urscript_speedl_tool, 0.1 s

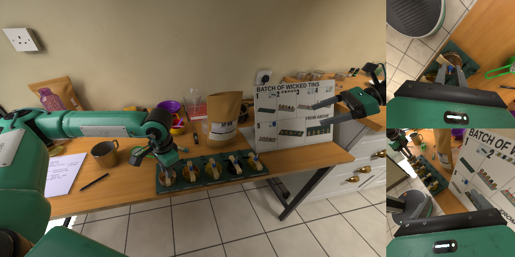R 449 284 444, -72 64 27, 35 0 94, 100. L -94 446 320, 0 100 0, -66 0 75, 23. Base. Head 18 38. Camera 516, 0 62 79, 100 0 0

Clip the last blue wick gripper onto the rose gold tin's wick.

speedl(in_tool([0.000, 0.000, 0.000, 0.00, 0.00, 0.00]), a=5) # right
rq_move(23) # right
speedl(in_tool([0.000, 0.000, 0.000, 0.00, 0.00, 0.00]), a=5) # left
rq_move(203) # left
set_base([0.000, 0.000, 0.00])
set_head([0.00, 0.00])
